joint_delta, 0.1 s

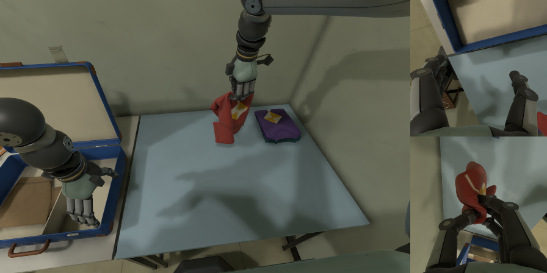R joints 125 25 -122 86 -71 25 -48, 634 -182 1066, 17 1 -99, -94 -29 -16, 0, tips 0 -4 141, 23 3 144, 0 14 147, -23 1 142. L joints 120 59 -121 138 -76 6 -31, 369 266 931, 0 0 -100, 95 -30 0, 122, tips 0 71 145, 23 -69 147, 0 -69 147, -23 -69 147. Torso joints 707. Base. Head -7 49. Camera 132 -9 1431, 65 -8 -75, -12 -99 0

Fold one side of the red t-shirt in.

R489480508478505485534499t500513492i500495498m500484494r500498499 L500500500500500500500501t500500500i500501500m500501500r500501500 B500500500 E500500
